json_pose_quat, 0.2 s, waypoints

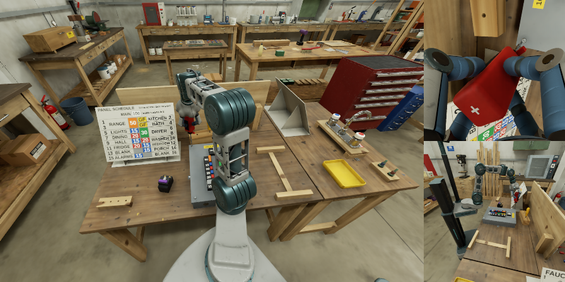R 615 -208 268, 35 -14 -92, -30 92 -26, 37, tips 0 -27 156, 28 0 157, 0 28 158, -28 0 157. Base. Head -38 43. Camera 6 112 753, 58 -45 -68, -61 -79 0
{"arm": {"position": [0.615, -0.208, 0.268], "rotation": [0.164, -0.176, 0.965, -0.104], "gripper": 0.037, "thumb": [0.000, -0.027, 0.156], "index": [0.028, 0.000, 0.157], "middle": [0.000, 0.028, 0.158], "ring": [-0.028, 0.000, 0.157]}, "base": [0.000, 0.000, 0.000], "head": [-0.658, 0.749]}

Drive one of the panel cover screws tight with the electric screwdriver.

{"arm": {"position": [0.615, -0.208, 0.262], "rotation": [0.158, -0.175, 0.967, -0.097], "gripper": 0.022, "thumb": [0.000, 0.006, 0.136], "index": [-0.019, 0.000, 0.122], "middle": [0.000, -0.022, 0.119], "ring": [0.019, 0.000, 0.122]}}
